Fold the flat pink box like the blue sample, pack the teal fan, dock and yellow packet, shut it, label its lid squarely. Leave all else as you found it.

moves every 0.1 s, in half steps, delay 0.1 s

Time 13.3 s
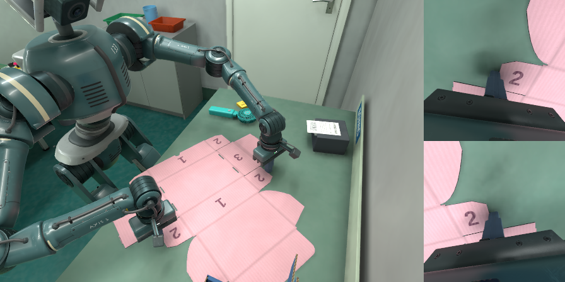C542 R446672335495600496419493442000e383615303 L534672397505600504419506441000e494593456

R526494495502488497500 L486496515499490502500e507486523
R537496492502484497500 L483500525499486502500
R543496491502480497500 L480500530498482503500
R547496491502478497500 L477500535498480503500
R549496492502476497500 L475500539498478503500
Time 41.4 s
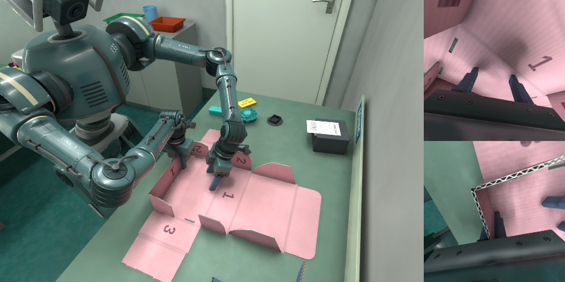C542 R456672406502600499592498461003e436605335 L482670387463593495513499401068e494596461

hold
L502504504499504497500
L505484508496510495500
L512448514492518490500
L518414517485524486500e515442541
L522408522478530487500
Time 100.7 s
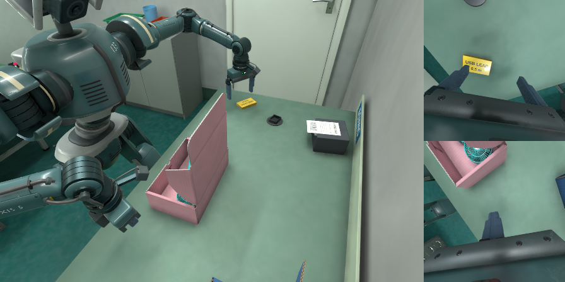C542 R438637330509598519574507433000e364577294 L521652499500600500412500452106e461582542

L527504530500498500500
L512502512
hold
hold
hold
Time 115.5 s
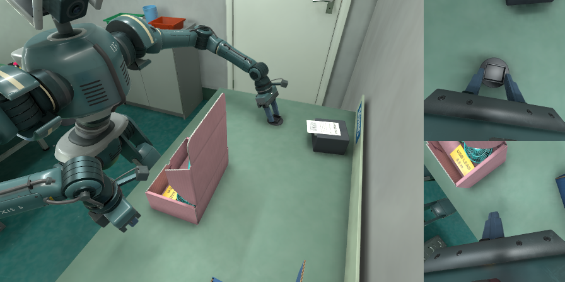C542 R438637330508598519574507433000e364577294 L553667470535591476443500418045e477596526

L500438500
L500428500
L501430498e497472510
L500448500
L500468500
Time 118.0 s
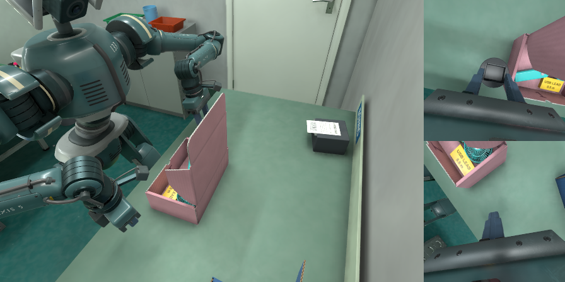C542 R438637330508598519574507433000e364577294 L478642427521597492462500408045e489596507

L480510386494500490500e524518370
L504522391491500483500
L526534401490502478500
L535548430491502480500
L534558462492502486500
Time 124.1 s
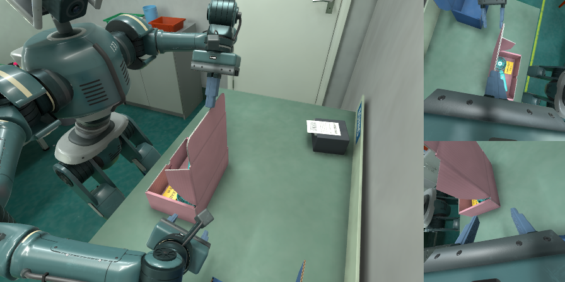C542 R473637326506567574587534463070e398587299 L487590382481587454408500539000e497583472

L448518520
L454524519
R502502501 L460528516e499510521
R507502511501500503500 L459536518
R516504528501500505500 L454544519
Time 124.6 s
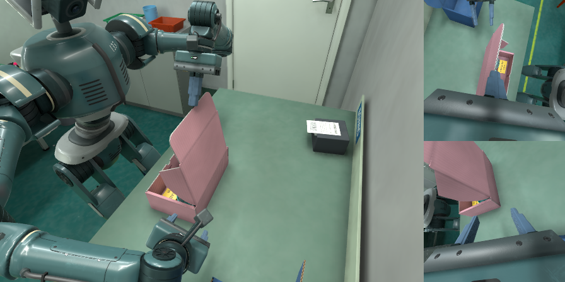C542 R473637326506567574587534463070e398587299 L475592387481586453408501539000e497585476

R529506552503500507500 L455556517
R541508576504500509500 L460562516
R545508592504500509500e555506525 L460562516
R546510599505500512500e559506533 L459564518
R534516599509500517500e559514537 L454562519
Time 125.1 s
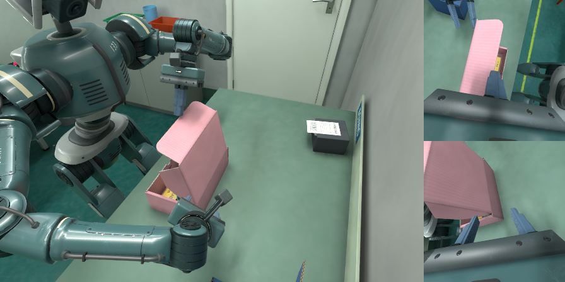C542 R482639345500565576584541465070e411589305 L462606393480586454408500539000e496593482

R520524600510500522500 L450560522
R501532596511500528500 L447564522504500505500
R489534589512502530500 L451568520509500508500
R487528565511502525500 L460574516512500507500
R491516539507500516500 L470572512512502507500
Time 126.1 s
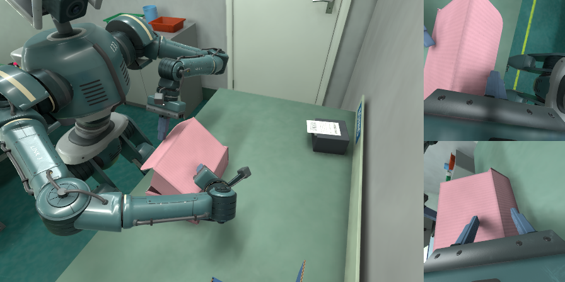C542 R484647374483552583568568471070e422598316 L445631399475588461408491539000e492606485

R485500505502500501500e492494490 L503510499501500494500
R476500509502500504500 L504520500502500489500
R476502509 L511532497500500484500
R483504509501498503500 L520538491500498477500
R490504506 L527540486499498474500
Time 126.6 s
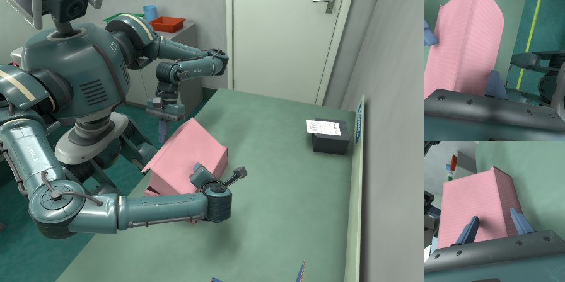C542 R481647375483551584566569472070e420597314 L446635400480590462408497539000e492607484

R494504506498498499500 L530538485499500474500
R495504504497500493500 L526534488498500476500
R496502502495500488500 L520530491500498477500
R495504501493500484500 L509526496502498485500
R495504501492500482500 L500522500502498492500
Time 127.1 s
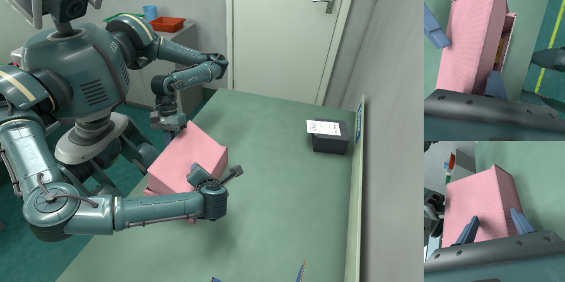C542 R479647376485553583569566471070e418597312 L452644397501592461409517538000e491609480

R493506503491498476500 L493516503
R492510502488498470500 L488508505502500501500
R488514505485498466500e472484476 L483500506502500504500
R488520505484498465500 L482492508501500505500
R488520505484498465500 L490482508506500510500
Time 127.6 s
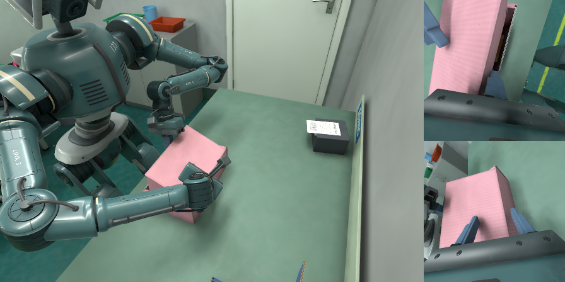C542 R478648376499563578583544465070e412594307 L450648398503593464409518538000e490611478

R488522505484498467500 L504470509510500515500
R488524505483498469500 L514458511509500520500
R488530505484498472500 L522454513505500519500
R490530506488498481500 L521466508502498513500
R497514505 L507486504
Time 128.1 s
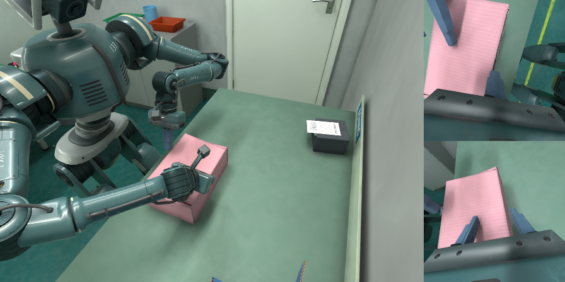C542 R476650376518570569591514461070e404592302 L450641401489595470408502539000e492607481

hold
hold
R502504497 L515498506492500498540
R505498496 L533494515484500495540
R510484494 L559488530471498490540
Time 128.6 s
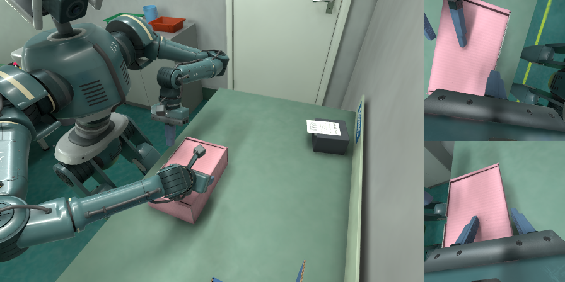C542 R476651377520570568592511462070e404592302 L452639401488594468408501539000e492606484

R511468493 L582482542458498484537
R503462490493500500500e502466497 L597478553450498482500e428462680
R492464486485500502460 L600476555450496482500e412444668
R464468474468500507460 L606478556454494480500
R434472463453502512460 L610482554463492476500
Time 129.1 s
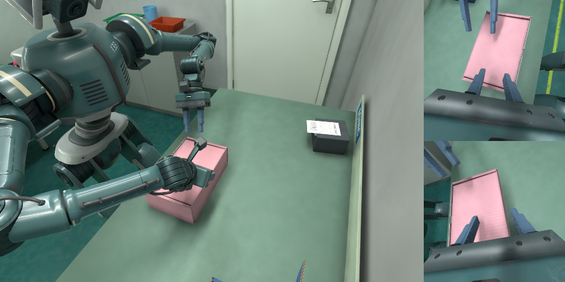C542 R477643375520574564592509461070e404585301 L474634412500576436409526531044e478599523

R418476458444502516460 L615488550477488472500
R416480457442502515460 L618496544492484470500
R436484467454500510460 L624506539509476466500
R458490477470500508465 L627514536522470462500
R479496488485500505500 L631516534528466461500
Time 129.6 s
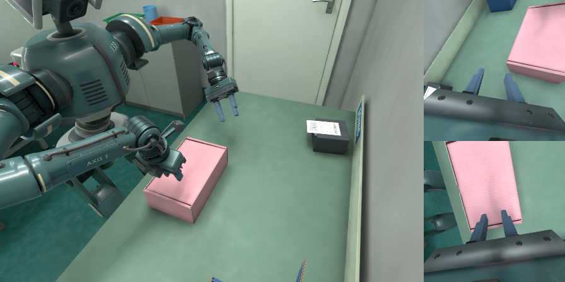C542 R458637365511596525591500458026e400568300 L505632425527562426417554514045e467590537

L634514533529464459500
L632514532528462456500
L628512532527464455500
L623510531525466454500
L611506529521468457500
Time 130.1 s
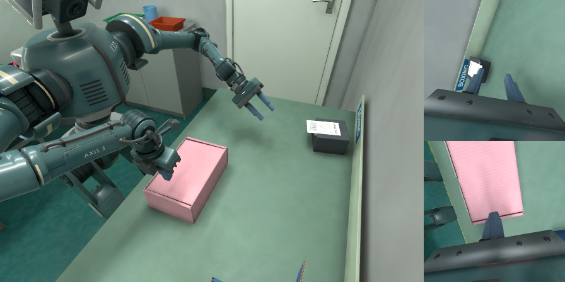C542 R455636364509598518591499458000e400566300 L540636434570558457440579509045e474600527

L583504521515476467500
L551502512509484477500e514518473
Re502492504 L523500504
R500500500
hold
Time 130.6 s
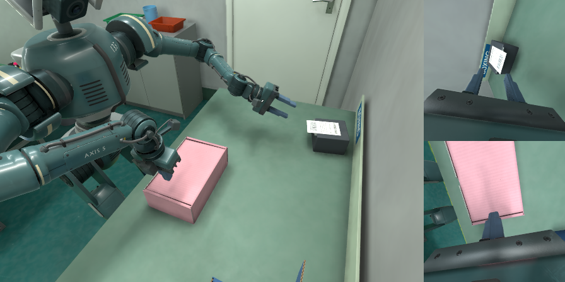C542 R455636364509598518591500458000e400565301 L560637439589541478460591510045e478607518

hold
hold
hold
L507508500499500497500
L515518498500500493500
L526536495497500489500
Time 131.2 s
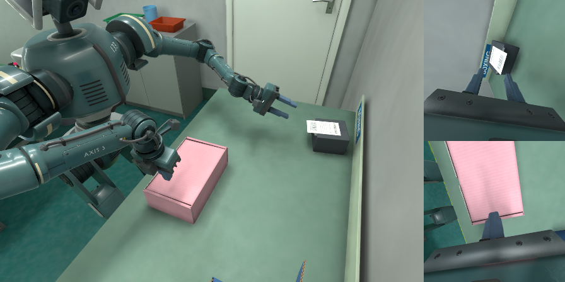C542 R455636364509598519591500458000e400565301 L561638438589539478462592509045e478608518

L536550494498500485490
L541552494496500484500
L542544492497500486500
L543530491498500492500
L541514490499500495465
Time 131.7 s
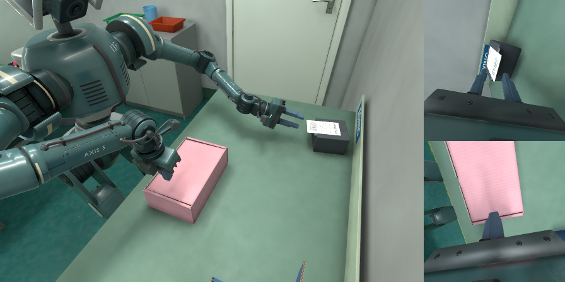C542 R455636364509598518591500458000e400565301 L571650436593527477473596506035e478617510

L535506493
L524502495
L513500498
hold
hold
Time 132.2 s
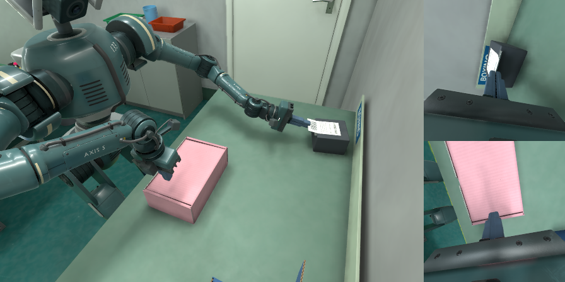C542 R455636364509598518591500458000e400565301 L578651435594526477475597506000e480619504

hold
hold
L500500500
L497492501
L492480502501500503500
L485458502
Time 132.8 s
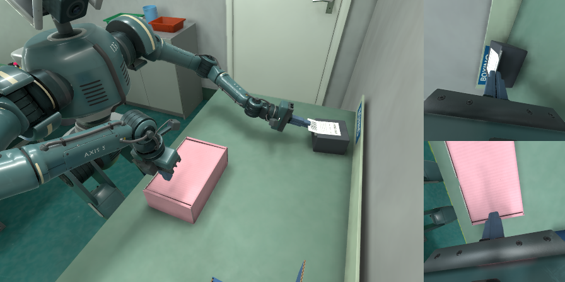C542 R455636364509598519591500458000e400565301 L578651435594526477475597506000e480619504

L479446504501500503500
L484444504501500503500
L484450504501500503500
L487460502501500503500
L492474502
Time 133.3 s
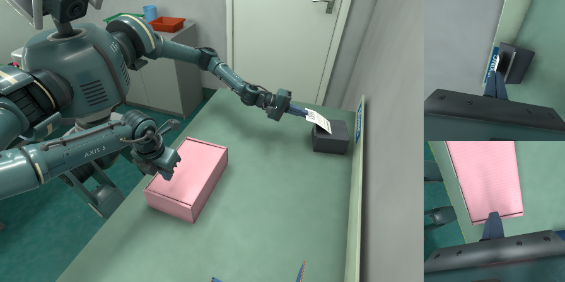C542 R455636364509598519591500458000e400565301 L573638436593529477472596507000e480612511

hold
hold
hold
L490496497504504505500
L478492494508508510500
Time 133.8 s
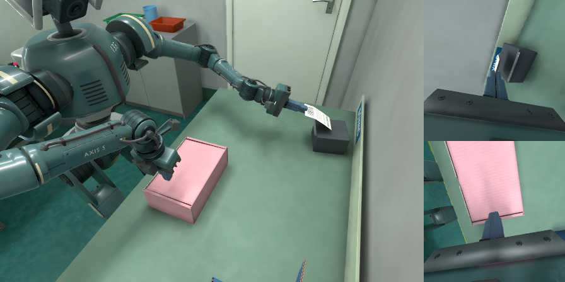C542 R455636364509598519591500458000e400565301 L572635436593529477471596507000e481611512

L458484489515514518500
L439482485520520526500e506448525
L428480480522526529500
L423480480524528530500
L422478479522532529500
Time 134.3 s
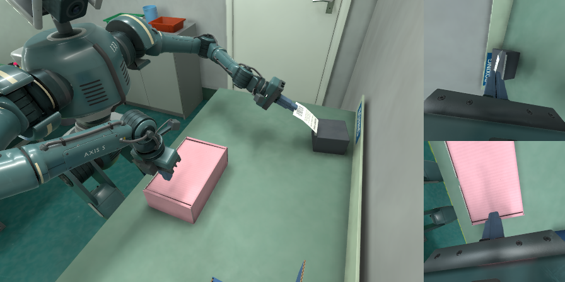C542 R455636364509598519591500458000e400565301 L559631433582548470458587525000e481601517

L420476478519534530500
L419476480516536528500
L419474480514538527500
L422474479511538525500
L421476476508540526500
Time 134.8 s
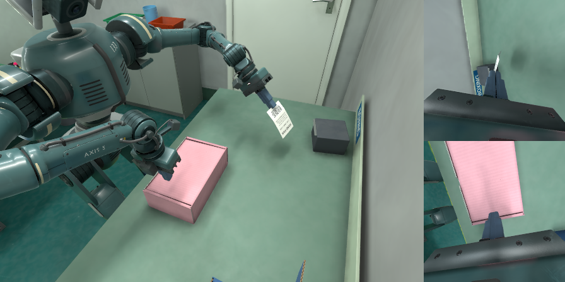C542 R455636364509598519591500458000e400565301 L538625428555573459451568554000e482591521

L421484472503542523500
L422492467499542518500
L424504464494542515500
L425514458490544513500
L426520456485544510500
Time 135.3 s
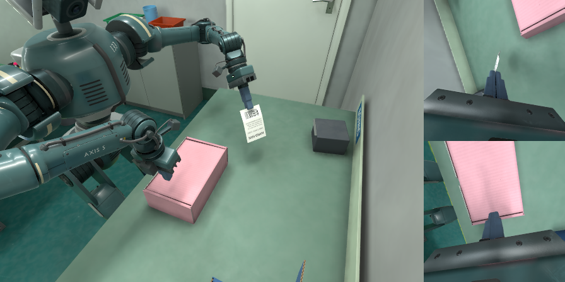C542 R455636364509598519591500458000e400565301 L516621420522581445464559572000e482589522

L425520453483542506500
L425522453479542504500
L425522453476540502500e499522495
L427520454474538501500
L426520456472538500500
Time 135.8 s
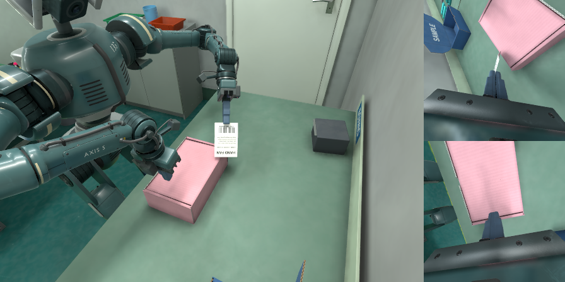C542 R455636364509598519591500458000e400565301 L496627408494570429490570570000e481595520

L429520455469536500500
L428520457468534499500
L429518458467532497500
L435514461467528497500
L452510471474520496500
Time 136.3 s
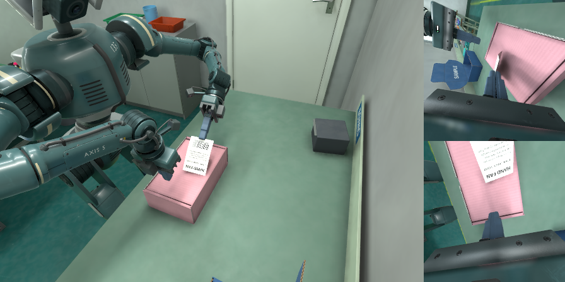C542 R455636364509598518591500458000e400565301 L477632397469548418510587548000e480606516

L471508483485510498500
L486504492491504499500
hold
L500500500
hold
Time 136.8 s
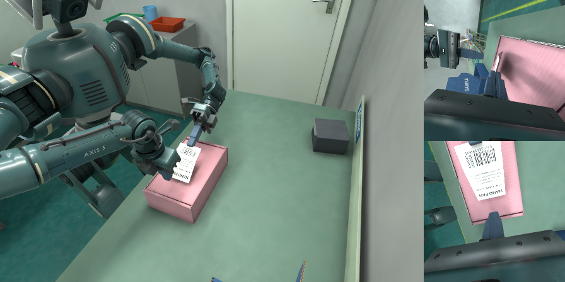C542 R455636364509598518591500458000e400565301 L469633392461537416515593533000e478614513

hold
R510510522 L501518505
R520520544 L504536509
R525524556 L507544516503500499500e490504508
R522526553 L506538517505500499500
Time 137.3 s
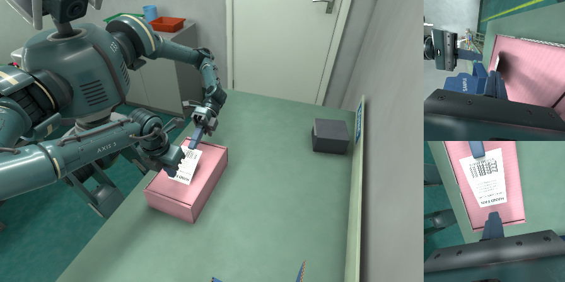C542 R458639370509598518591500458000e406566303 L470638394461537416516593534000e477615514

R520532544 L507532516507500497500
R517542538 L505528512507500497500
R511546525 L503516507
R506544513 L501506503503500499513
R502528504
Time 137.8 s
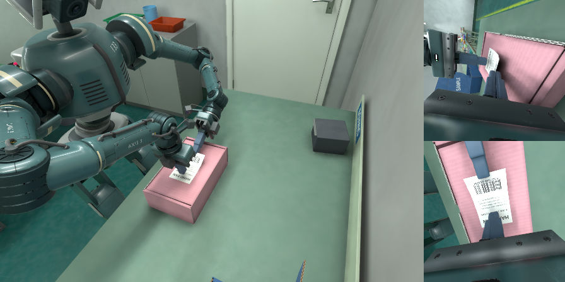C542 R463650380509598518591500458000e419572310 L471645397462542418517591538001e476615515

hold
hold
hold
hold
hold
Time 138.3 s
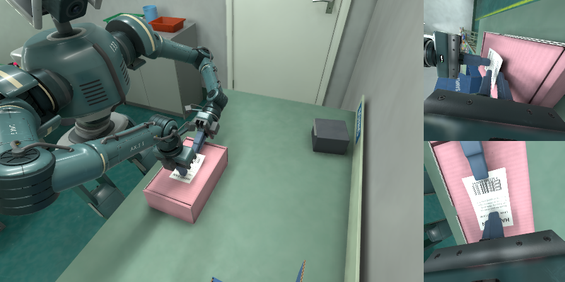C542 R463651380509598518591499458000e420572311 L471645397462542418518591538013e476615515

hold
L504498505
L515486530
L526474558500500500517
L532468575503500499500
R499504502 L536466580503500499535
R504490509 L537464582505500499500
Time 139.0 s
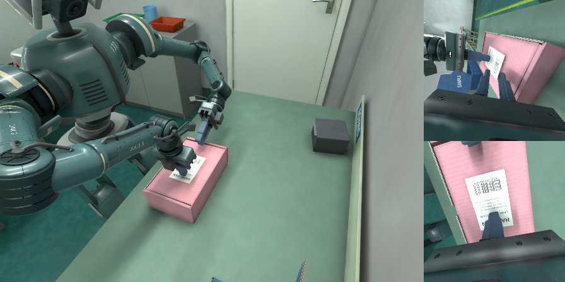C542 R463651380509598518591499458000e420572311 L476641407462543418518590539024e473609524

R508476521e515482514 L539464584507500497500e478438549
R516476535e527484525 L535464579509500496500
R518492543e534496532 L531468569509500496500
R516516533e529506526 L519480542
R509530517e519516516
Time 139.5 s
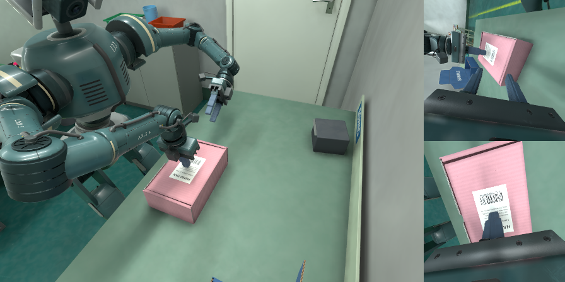C542 R466648387509598518591500458000e425570315 L485631429464550421520587545050e466594536

R502522504 L500500500
R499506502
R503490507
R507476516
R516478533
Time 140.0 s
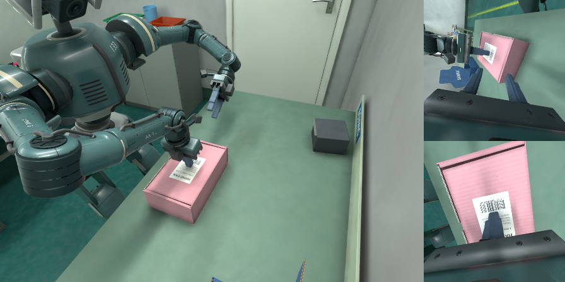C542 R467650389509598518591500458000e428571318 L486630430464550421521587546050e466593537

R518494543
R514516536
R509528517
R504522505
hold
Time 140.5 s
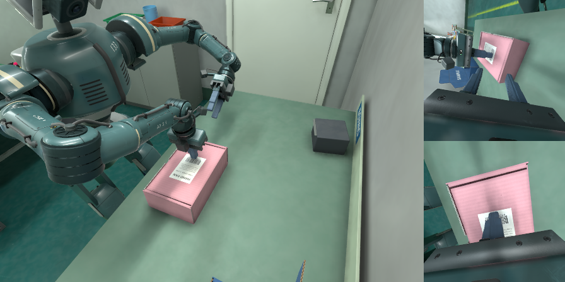C542 R471651397509598518591500458000e433573324 L486630430464550421521587546050e466593537

hold
hold
hold
R495480492
R489452479502500501540e478468478
R477440452500500500540e455456455
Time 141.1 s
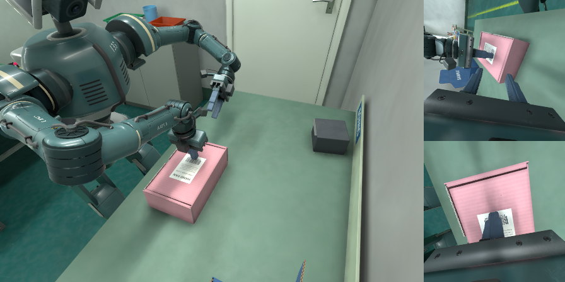C542 R471650397509598518591500458000e433572324 L486631430464550421521587546050e466593537

R464446423499500502540
R456458402499500502540
R453468395497500501540
R450472392e394488435
R450472392496500502500e391490445
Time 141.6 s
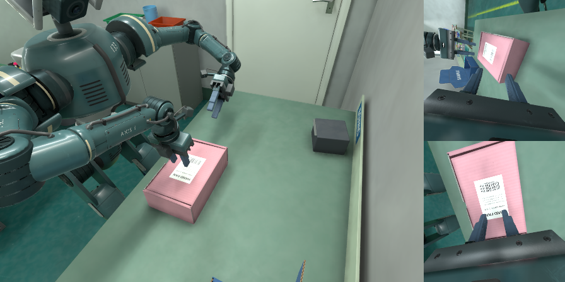C542 R461637376509598517591500457038e414565308 L486630430464550421521587546050e466593537

R453474395e390500454
R457476405e396508464
R467482427e422504479
R478488454e452502490
R490496478e480500498
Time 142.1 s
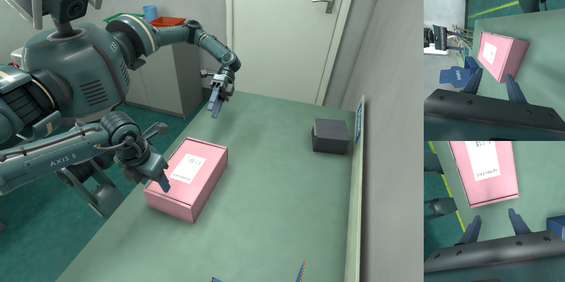C542 R449630350508598516591500458060e384565296 L486630430464550421521587546050e466593537

R498498492499500502500e496500500
Re504504500
hold
R500502500
hold
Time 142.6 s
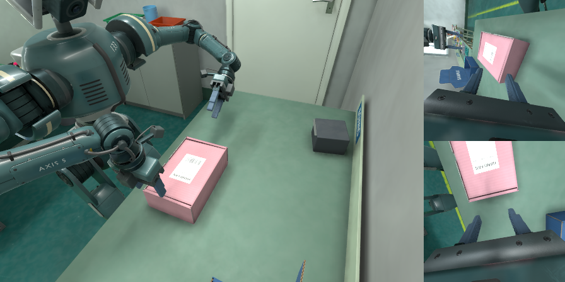C542 R448629348507598516591500458060e384565296 L486630430464550421521587546050e466593537

hold
hold
hold
hold
hold
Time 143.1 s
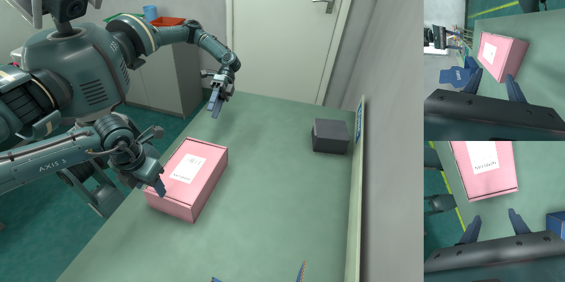C542 R448629348507598516591500458060e384565296 L486630430464550421521587546050e466593537

hold
hold
hold
hold
hold
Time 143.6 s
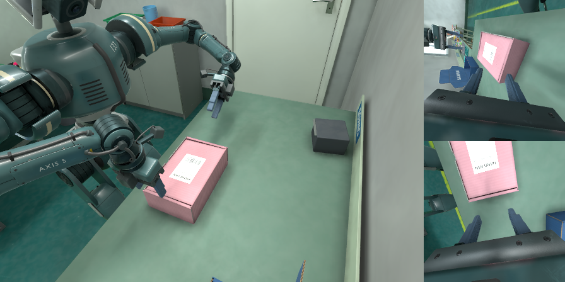C542 R448629348507598516591500458060e384565296 L486630430464550421521587546050e466593537

done
